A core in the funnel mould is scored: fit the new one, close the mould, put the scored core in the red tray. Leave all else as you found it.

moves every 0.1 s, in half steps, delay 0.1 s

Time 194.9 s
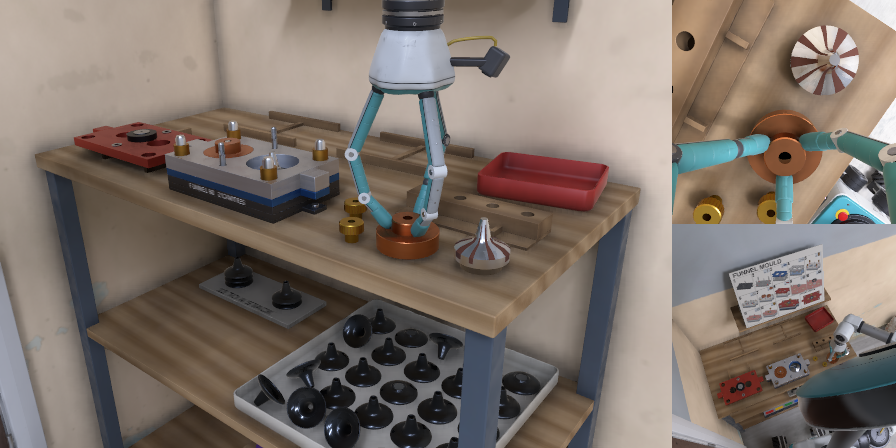C523 R519568414500600500437500423030t500480698i519511699m481511699e520484326

R474426523t500518494i474484489m525486489e500470521
R455422542t500521493i471482487m528484488e503464540
R436426561t500524492i468481485m531482486e506462562
R419434575t500525491i466480484m532481485e505462584
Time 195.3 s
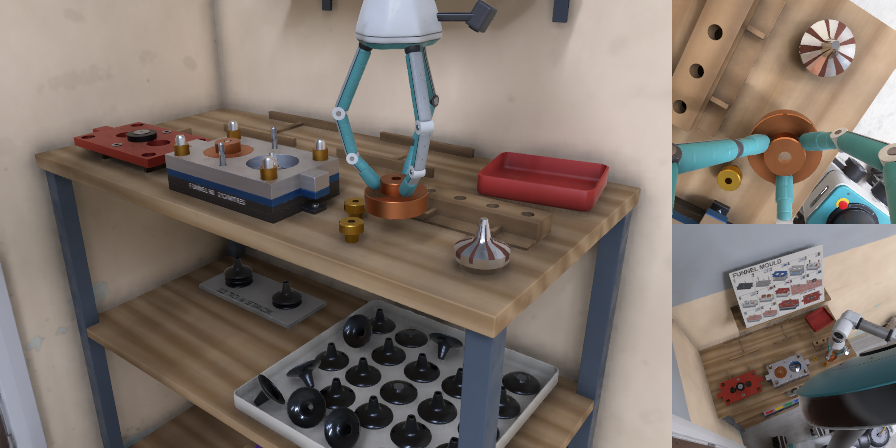C523 R513556420500600500436500423030t500480698i519511699m482511699e520478332

R410440584t500524491i467480484e503462592
R407446586e498462601
R406458591
R406468591
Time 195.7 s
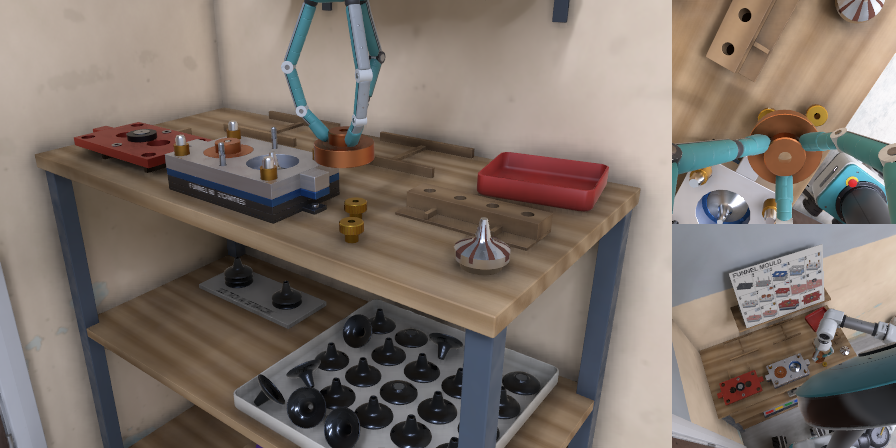C523 R498547435501600500437500423029t500480698i519511699m481511699e520471350

R405478590
R407484584
R420492573
R436500557e481492569
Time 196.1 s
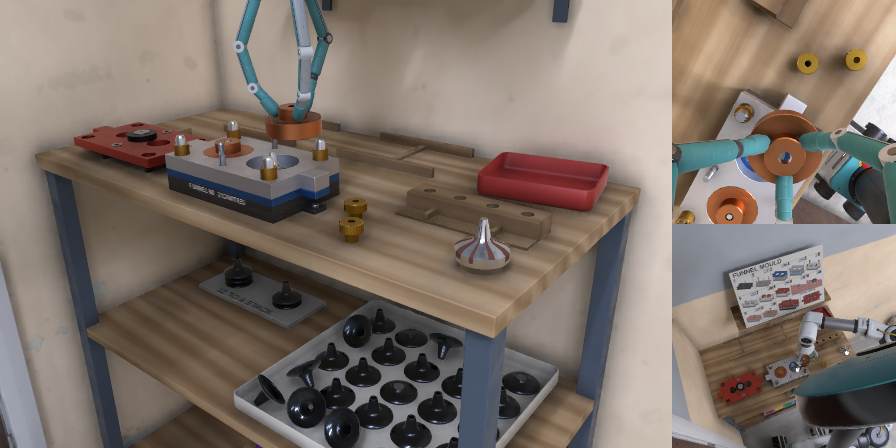C523 R483545450500600500437500423029t500480698i519511699m481511699e517468369

R461520536
R477540517
R490550506
R497544501
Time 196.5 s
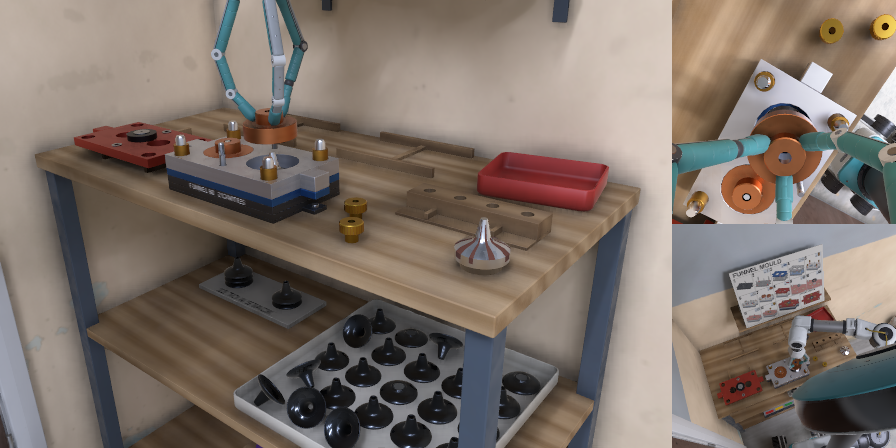C523 R478551455500600500437500423029t500480698i519511699m481511699e516470376

R498524499500500500500
R496508498
hold
Rt500523492
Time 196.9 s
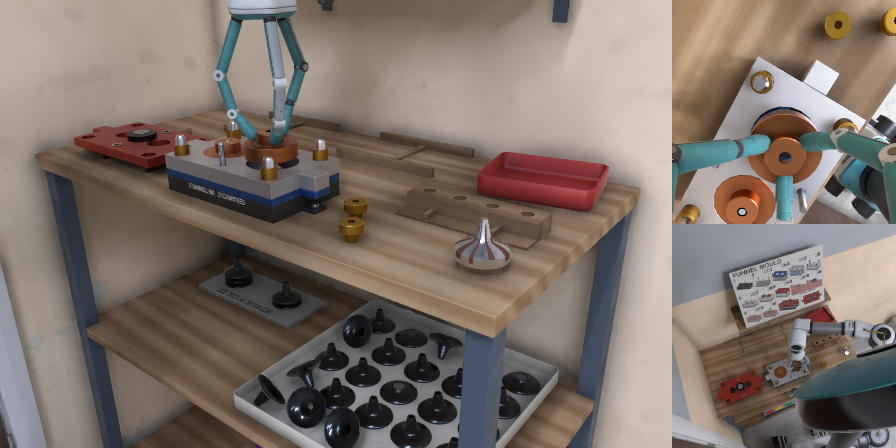C523 R478555455500600500437500423029t500480698i519511699m481511699e517471376

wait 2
R499500502
R499508502497500501500
R499514502
R499516502
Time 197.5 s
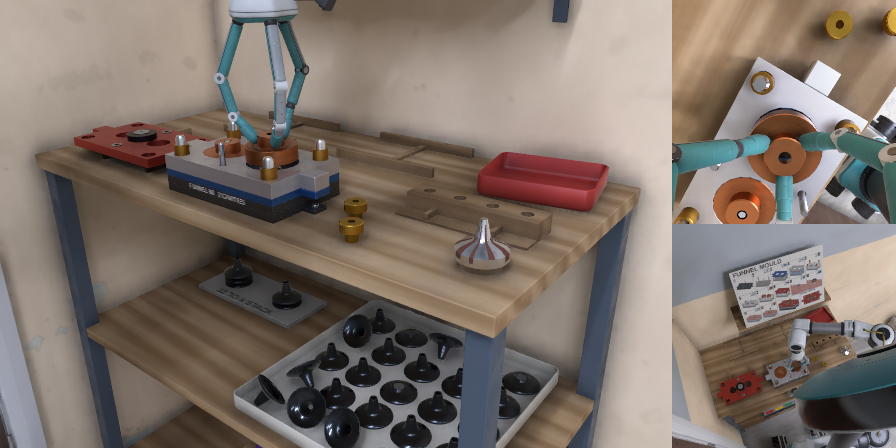C523 R478557455500600499437499423029t500480698i519511699m481511699e517473377

R497516501
R498516499
R496516498
R497514501
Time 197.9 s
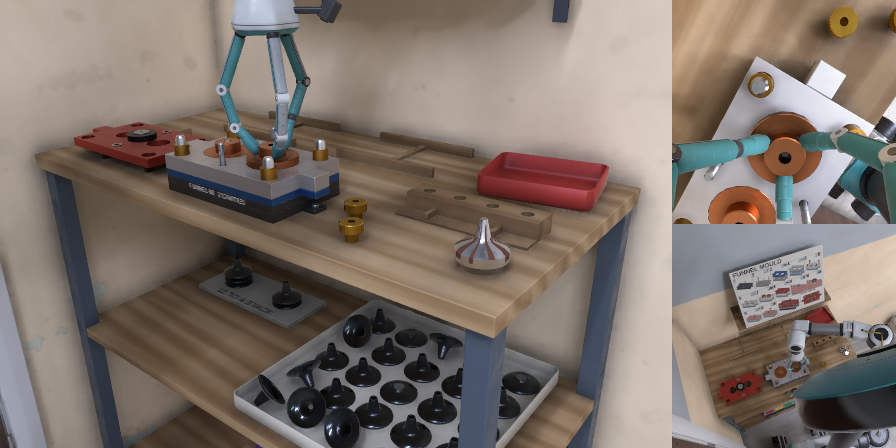C523 R478561455500600498437499423029t500480698i519511699m481511699e517474377

R496508500
hold
hold
R498500499500504500500t500517494i475485489m525486489
R498500499500506500500t500506498i491495497m509495497
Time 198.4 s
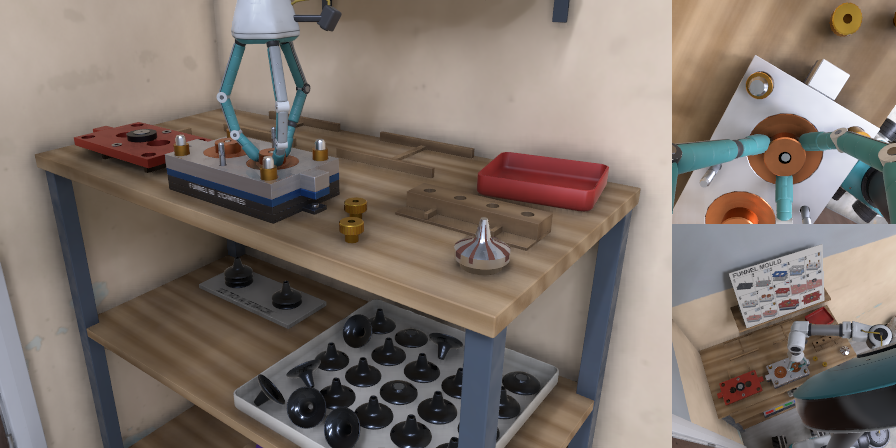C523 R478562455500600499436499423029t500480698i519511699m482511699e517475377

R498498499500508500500t500499500i500501500m499500500
R498498499498508499500t500499500i501501500m499500500
R498498499498508499500t500499500i501501500m498501500
R497496501500508500500t500498500i501501500
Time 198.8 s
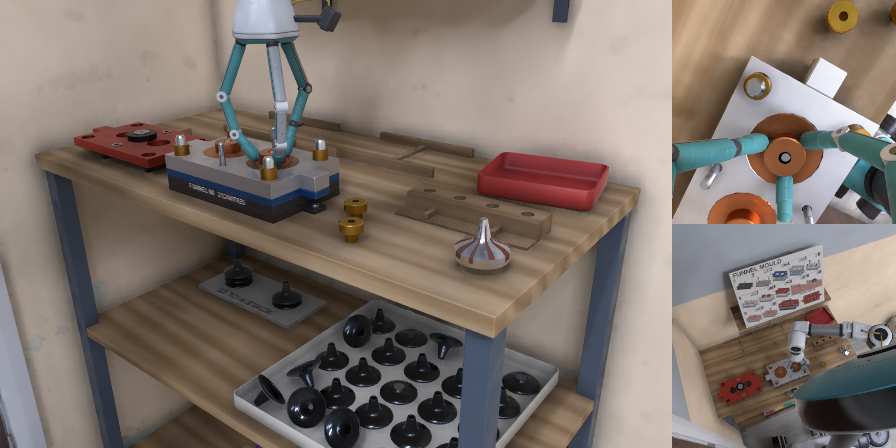C523 R478562455499600498433498426034t500477698i521512699m480512699e517475378

R497488501t500494500i505503500m495502500
R496478500t500488501i510506500m490505500
R496458500t500484501i514508500m486508500
R491444504t500482501i515509500m485509500
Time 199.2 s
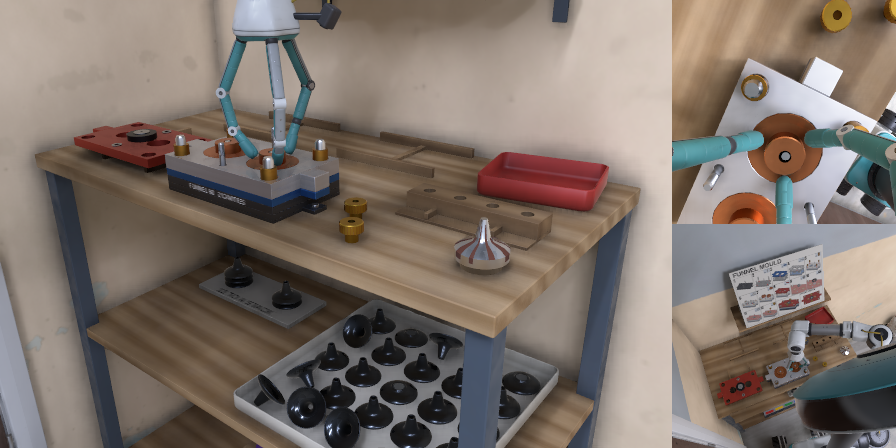C523 R478560455499600499431498428052t500468699i528516699m472516699e517474377

R479440514500498500500t500482500i515509500m485509500e490470510
R464448526t500483500i515509500m485509500e481468531
R440466545498496499500t500483500i515509500m485509500e471474559
R421480560t500483500i515509500m485509500e463486578
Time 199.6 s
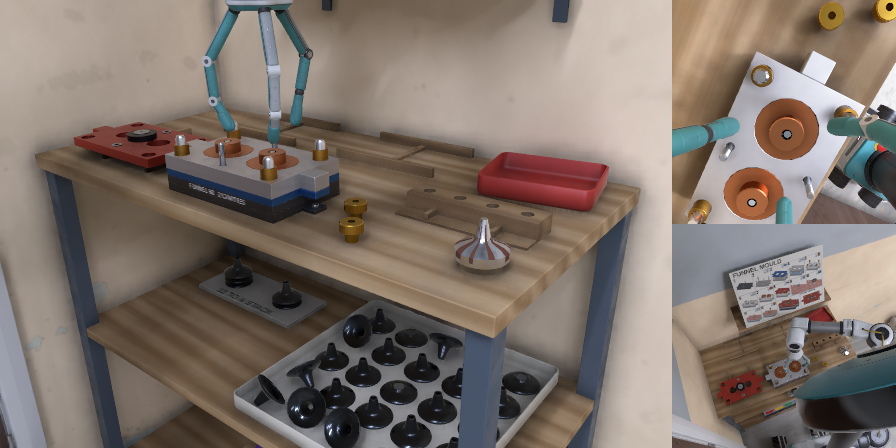C523 R475551458499600499432498427098t500444699i548528700m453528699e514468382

R406492570501496498500t500483500i515509500m485508500
R400498574t500483500i515509500m485508500
R397500574t500484500i515508500m485508500
R398498577502498501500t500484500i515508500m485509500
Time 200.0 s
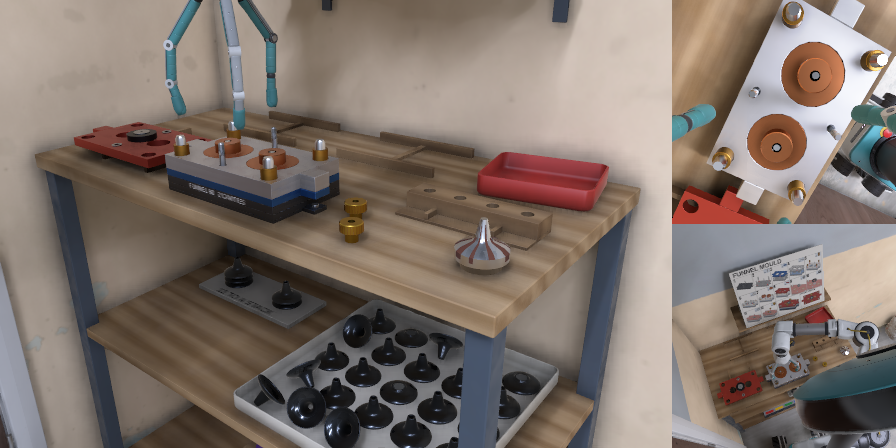C523 R459550470500600498433499426144t500421700i568539700m433539700e505467399

R398500577t500484499i514508499m485509499
R398500577503496499500t500484496i514508496m486508496
R397504574t500487494i512507494m488507494
R397504574503496499500
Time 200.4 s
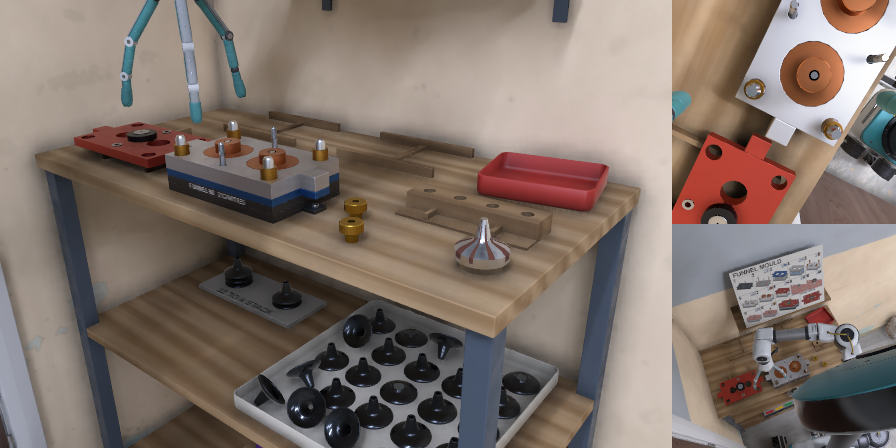C523 R442550484500600498434499425175t500399697i586550697m413550697e492468415

R399512575
R401522574
R411534566503498499500
R423542554
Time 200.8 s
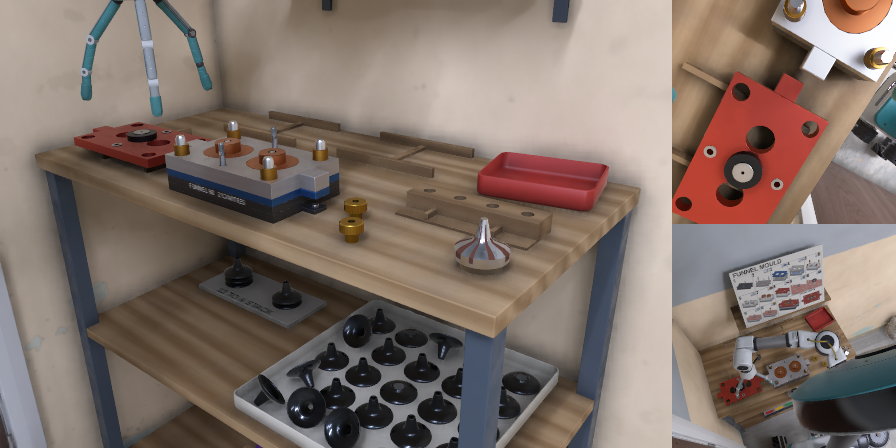C523 R425553497500600499435499424175t500394693i592553694m408553693e476472428

R444540541503498499500
R463530528
R479518514502498501500
hold
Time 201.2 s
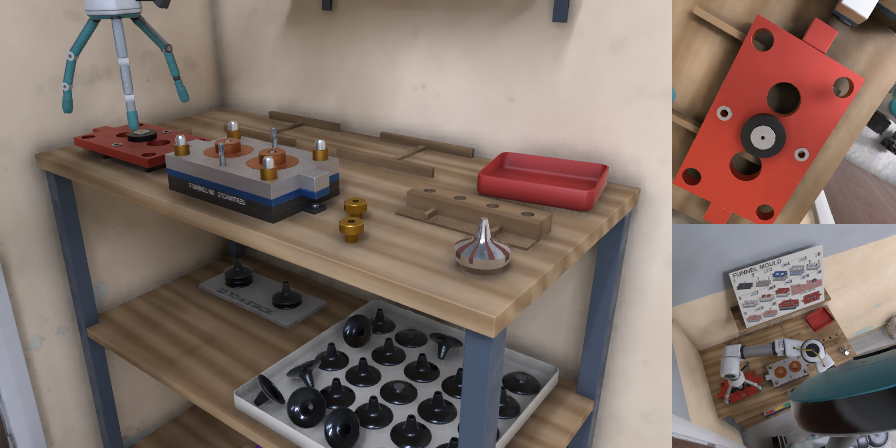C523 R416559504500600499436500423175t500394693i592553694m408553693e468476434

hold
hold
hold
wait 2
R501500498
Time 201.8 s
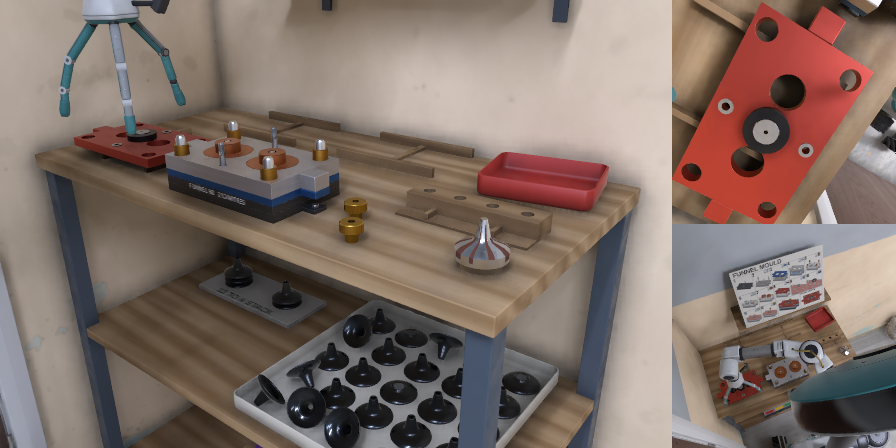C523 R415560504500600500436500423175t500394693i592553694m408553693e469477434

hold
hold
hold
R498510499
R500522500499500502500
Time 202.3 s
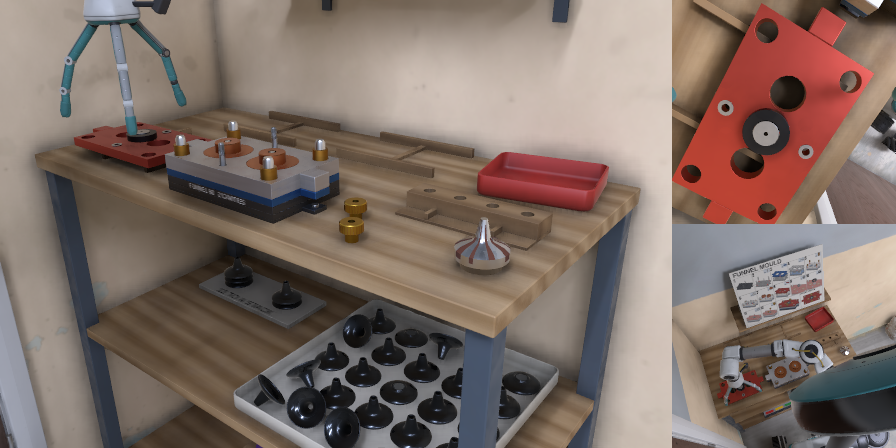C523 R415561504500600500436500423175t500394693i592553694m408553693e469477434

R500534500496500503500
R500536500
R498536499
R498532499
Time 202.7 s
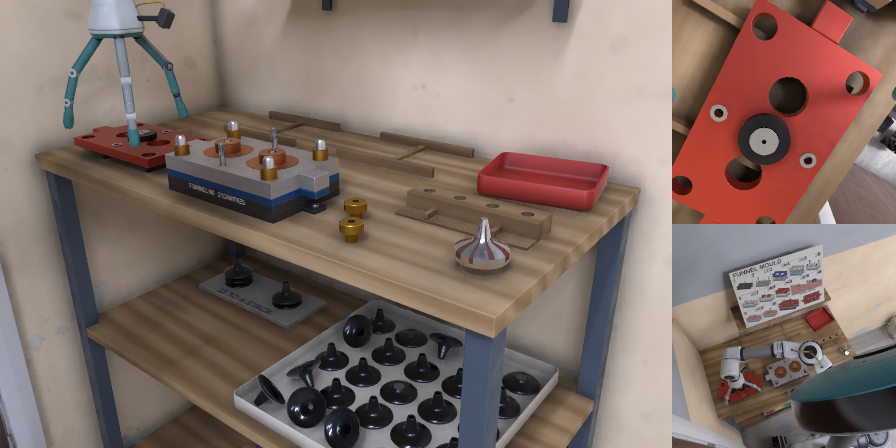C523 R416567504499600498436498423175t500394693i592553694m408553693e469481434

R498528499
R498524499
R498516499
hold
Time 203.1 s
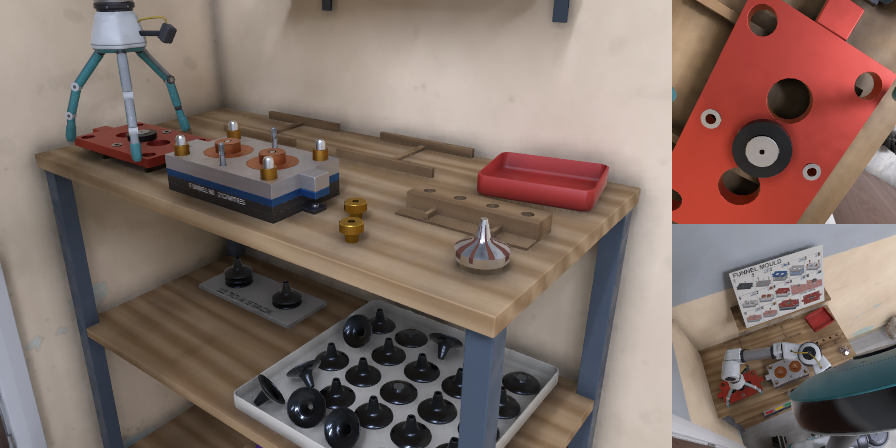C523 R416572504499600498436498423175t500394693i592553694m408553693e468484435

hold
hold
Rt500502502i497499502m502499502
Rt500507505i492496505m507496505
Rt500512506i489494506m511494506
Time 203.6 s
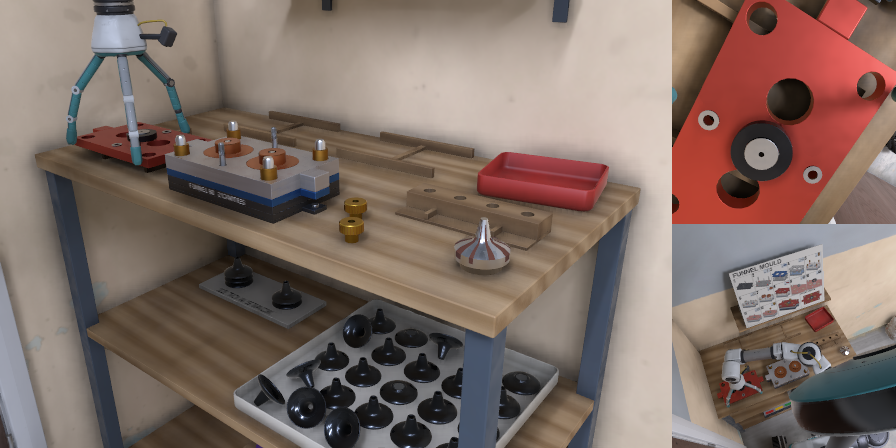C523 R416572504499600498436498423175t500396696i589552696m410552695e469484435

Rt500513504i490494504m511493504
Rt500512501i491494502m510494502
R498498499t500511500i491493501m496501499
Rt500499500i489492501
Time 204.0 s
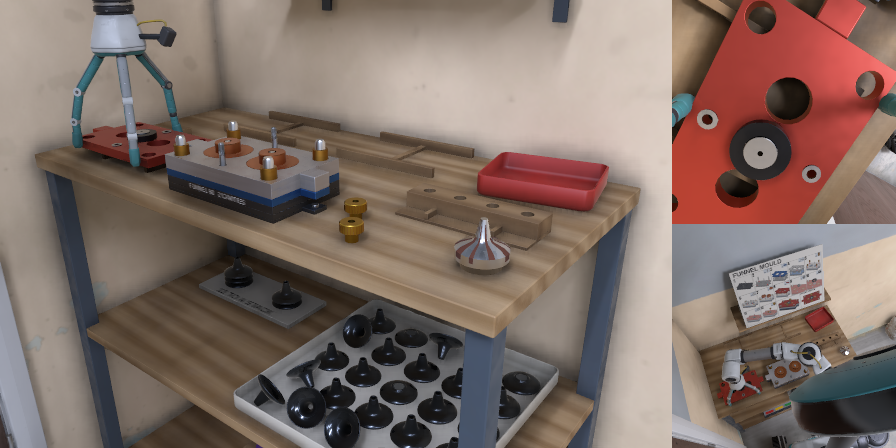C523 R415572504499600498436498423172t500410698i579548698m419549698e469484435

Ri488491501
R498496499500500500500i488490501m498501499
Rt500515503i491491503m512493504
Rt500537505i470478505m538478509
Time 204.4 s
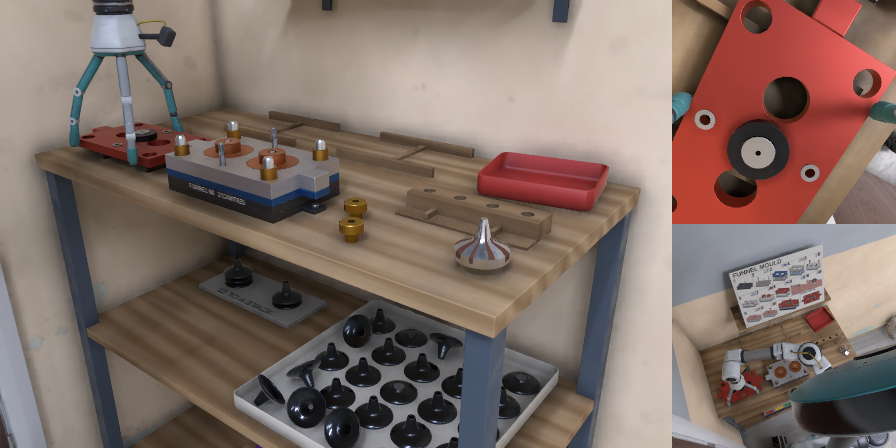C523 R415572504499600498436497423170t500408699i571545698m416549698e469484435

Rt500555503i446463501m560465507
Rt500560501i441455496m555460503
Rt500562501i456452495m533458501
R495498497t500557503i475450496m514457500
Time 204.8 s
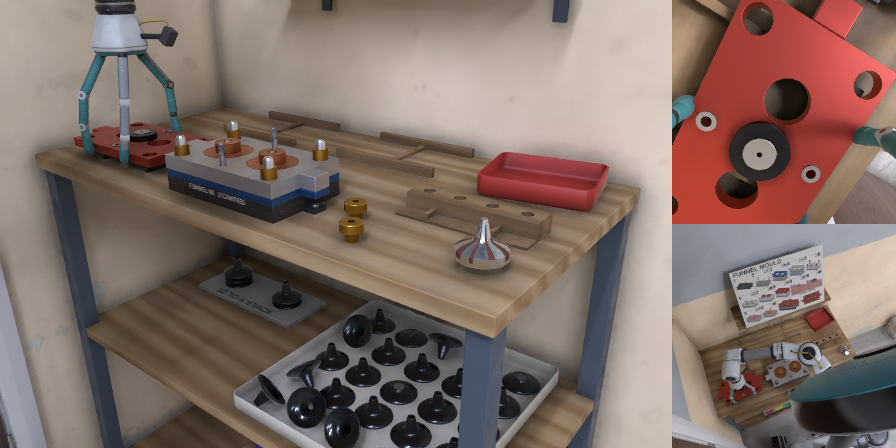C523 R416572504498600497436497423133t500410699i543544702m451546705e469484435

Rt500559503i483449496m510456500
R496498498i486449496m507456499
Ri489448496m505456499
R496498498t500561503i490447496
Rt500559503i462459493m538464497
hold
